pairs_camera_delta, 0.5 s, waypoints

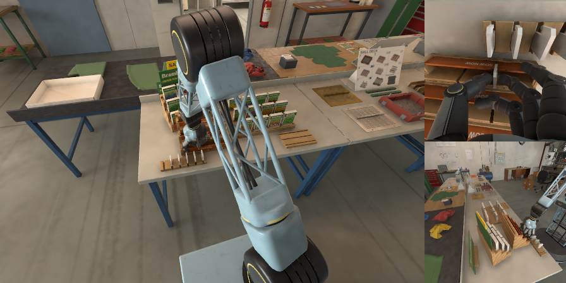R -80 7 1067, 4 47 88, -98 20 -6, 13, tips 0 -19 175, 30 60 178, 0 18 177, -30 -26 136. Base. Camera 858, 0 -68 -73

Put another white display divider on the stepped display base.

position x=-21 y=-12 z=-38 rotation rx=-0.2 ry=-0.4 rz=+0.0 grip=+1 thumb thumb_x=+0 thumb_y=+0 thumb_z=+0 index index_x=+0 index_y=+0 index_z=+0 middle middle_x=+0 middle_y=+1 middle_z=+0 ring ring_x=+0 ring_y=+0 ring_z=-4 | base forward=+0 left=+0 turn_left=+0.0
